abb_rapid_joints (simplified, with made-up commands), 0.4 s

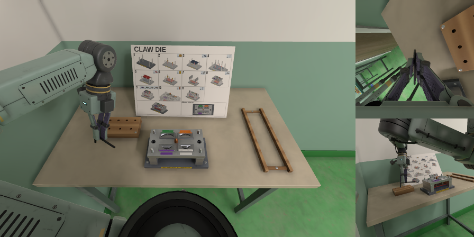R joints -86 112 89 112 71 109 -83, 532 262 122, -38 21 -90, 77 -47 -43, 6. Torso joints 618. Base. Head 0 49. Camera 234 0 544, 66 0 -76, 0 -100 0
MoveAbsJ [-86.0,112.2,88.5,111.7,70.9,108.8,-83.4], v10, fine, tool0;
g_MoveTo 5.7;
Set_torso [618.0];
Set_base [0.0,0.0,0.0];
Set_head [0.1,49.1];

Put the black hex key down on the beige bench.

MoveAbsJ [-81.0,111.5,102.3,91.1,71.8,111.0,-83.4], v300, fine, tool0;
g_MoveTo 6.0;
Set_base [0.1,0.0,0.0];
